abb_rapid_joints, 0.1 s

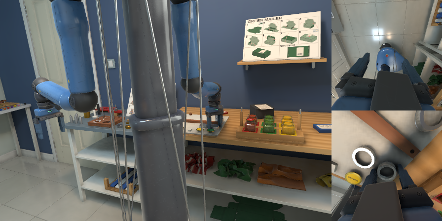R joints 51 1 80 0 -82 -50, 305 -488 825, 0 1 -100, -2 -100 -1, 61. L joints 31 -7 111 0 -104 0, 345 375 945, 0 0 -100, 52 -86 0, 94. Torso joints 830. Base. Camera -803 215 1284, 91 -33 -26, -36 -93 -7
T_ROB_R: MoveAbsJ [50.7,1.5,80.0,0.4,-81.6,-49.7], vmax, fine, tool0;
T_ROB_R: g_MoveTo 60.7;
T_ROB_L: MoveAbsJ [31.1,-7.1,110.8,0.1,-103.7,-0.1], vmax, fine, tool0;
T_ROB_L: g_MoveTo 94.0;
Set_torso [830.1];
Set_base [0.0,0.0,0.0];

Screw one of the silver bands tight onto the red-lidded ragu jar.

T_ROB_R: g_MoveTo 43.7;
